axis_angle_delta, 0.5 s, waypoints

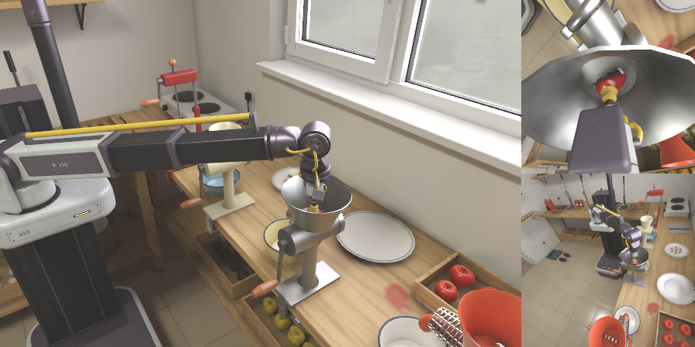R 650 578 1121, 4 4 -100, 41 91 5, 0. Camera 1165 73 1669, -70 48 -53, 56 83 -1

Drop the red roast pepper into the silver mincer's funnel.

position: 0.0 0.0 0.0; rotation: 0.66 -0.69 -0.29 0.1; gripper: 4.0
